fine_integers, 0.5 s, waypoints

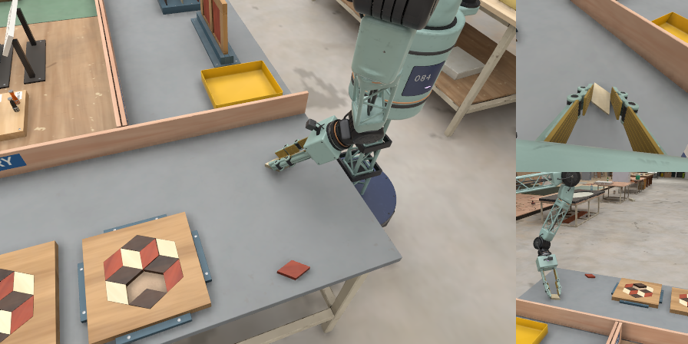R 159 -507 38, -47 -48 -74, -72 70 0, 46. Base. Camera 892 -891 928, -60 25 -76, 34 94 5
15884,-50688,3795,9481,-22463,3677,4585,0,0,0

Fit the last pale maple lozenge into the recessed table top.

16529,-51693,6331,9884,-22307,3853,3614,-10,0,0
